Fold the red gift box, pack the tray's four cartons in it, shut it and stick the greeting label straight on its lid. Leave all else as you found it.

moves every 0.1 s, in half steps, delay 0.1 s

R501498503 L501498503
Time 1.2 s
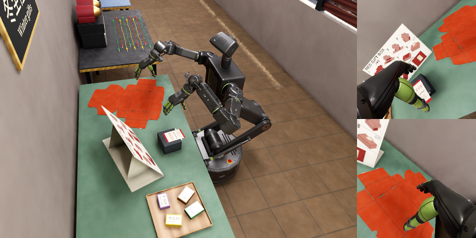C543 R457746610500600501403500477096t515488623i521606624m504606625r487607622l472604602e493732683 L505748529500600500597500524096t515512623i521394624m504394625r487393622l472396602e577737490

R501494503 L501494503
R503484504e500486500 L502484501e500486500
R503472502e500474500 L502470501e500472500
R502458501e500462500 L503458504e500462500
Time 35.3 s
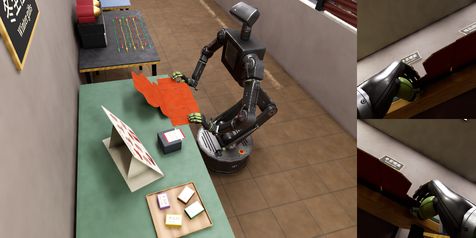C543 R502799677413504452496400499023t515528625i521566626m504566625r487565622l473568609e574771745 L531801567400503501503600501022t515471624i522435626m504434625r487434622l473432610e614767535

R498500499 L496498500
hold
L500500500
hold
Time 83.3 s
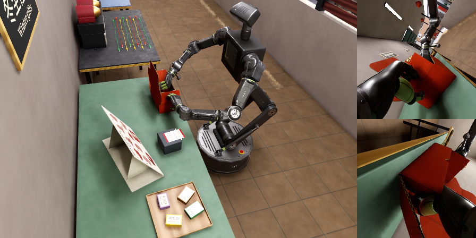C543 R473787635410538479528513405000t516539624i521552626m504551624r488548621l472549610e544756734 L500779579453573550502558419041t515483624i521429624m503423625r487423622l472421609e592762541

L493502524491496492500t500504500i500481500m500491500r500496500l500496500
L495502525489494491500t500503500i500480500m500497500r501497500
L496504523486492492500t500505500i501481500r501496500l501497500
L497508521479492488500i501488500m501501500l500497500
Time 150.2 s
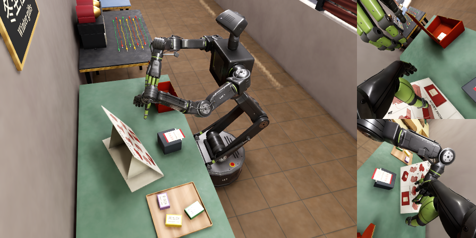C543 R475716546479598501497500400078t515500624i521593625m504593626r487594622l472594607e501699636 L460743519481598494531500405089t515505625i521401625m504401626r488400622l472402606e540726508

L505498503
R503498502
hold
hold
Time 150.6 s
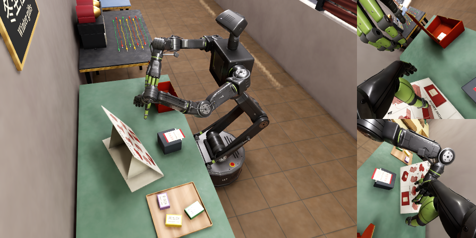C543 R475716545479598500497500400078t515500624i521593625m504593626r487594622l472594607e501699636 L461743519481598494531500405089t515505625i521401625m504401626r488400622l472402606e540726508

B501502502
B505507509
B512515520
B518524532
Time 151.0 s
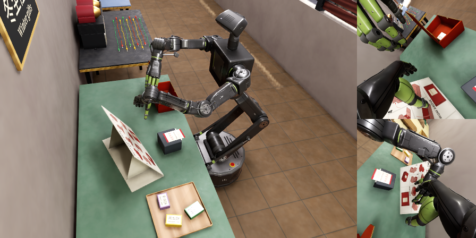C543 R476716542479598500499499400078t515500624i521593625m504593626r487594622l472594607e499699629 L462743516481598493533500405089t515505625i521401625m504401626r488400622l472402606e541726503

L499502493 B524533543
B528541552
R505498496502500501500 B532547559
B535551565
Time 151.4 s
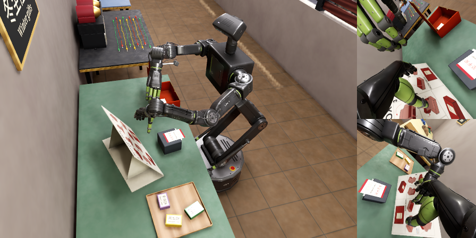C543 R480717509480598497513500401078t515500624i521593625m504593626r487594622l472594607e491699596 L469743480482598491545500411089t515505625i521401625m504401626r488400622l472402606e552726477

B537554569
B537556571
B537556570
B537554569
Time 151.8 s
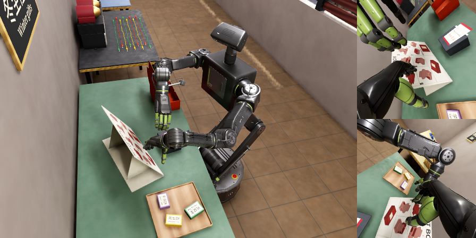C543 R495716459480598494533500406078t515500624i521593625m504593626r487594622l472594607e488699547 L491743430484598487562500422089t515505625i521401625m504401626r488400622l472402606e573726443

B535551566
B532547560
B528541552
B524534544
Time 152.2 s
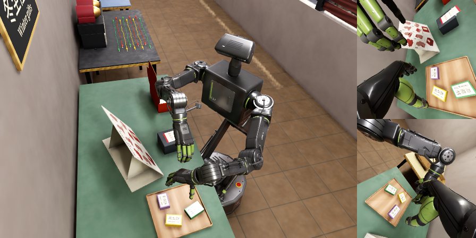C543 R518716418482598490550501413078t515500624i521593625m504593626r487594622l472594607e494699505 L520743388487598485576500435089t515505625i521401625m504401626r488400622l472402606e596726418

B519526535
B513518524
B507509512
hold
